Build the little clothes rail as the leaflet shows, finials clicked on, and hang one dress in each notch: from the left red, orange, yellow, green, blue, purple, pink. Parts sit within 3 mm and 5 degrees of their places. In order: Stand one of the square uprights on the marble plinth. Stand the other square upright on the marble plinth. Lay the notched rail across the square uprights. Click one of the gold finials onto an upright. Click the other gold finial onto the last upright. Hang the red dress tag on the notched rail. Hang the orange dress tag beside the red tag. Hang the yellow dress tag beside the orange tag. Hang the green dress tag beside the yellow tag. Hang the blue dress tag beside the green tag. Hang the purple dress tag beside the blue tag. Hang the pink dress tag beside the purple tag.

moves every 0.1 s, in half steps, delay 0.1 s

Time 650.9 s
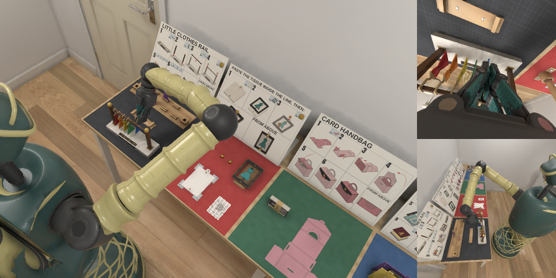C555 R436794486474591468578500438003e515702411

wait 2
R492498494
R486498486
R484498482500498500500
R487500484
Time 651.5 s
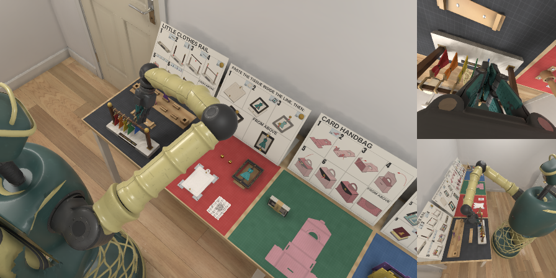C555 R433794484474591468579500438003e514700411

R492502488
R493504492
R497506495
R498508499
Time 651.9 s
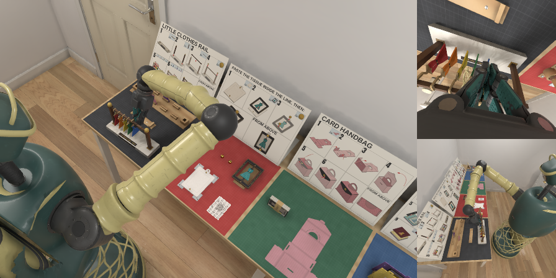C555 R432795482474591467579500439003e514700411

R500508500
R500508500
hold
hold
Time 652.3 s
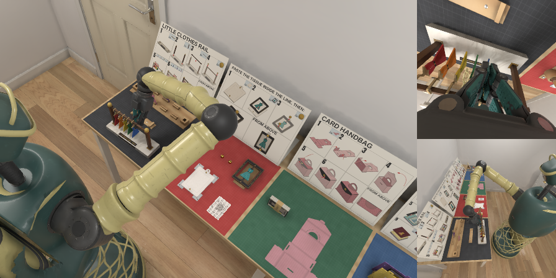C555 R432797482474591467579500439003e514701411

hold
R499500502500500500510
R499500502500500500506
hold
hold
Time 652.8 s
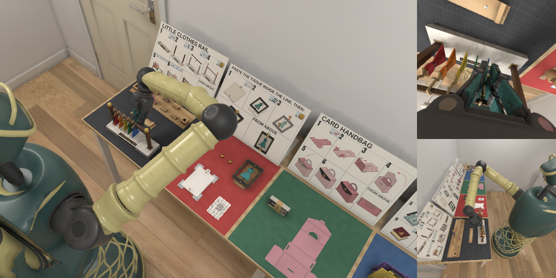C555 R432797482474591467579500439012e514701411

hold
hold
R507480511e504502495
R517462524500502500512
R525460536500510500500
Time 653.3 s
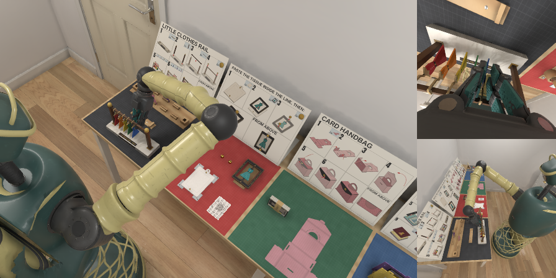C555 R434793485474591468578501438017e514700411

R529466547500522500500
R531478554500538500500e505498491
R532490556500552500500e509502489
R532498556500558500500e507500488
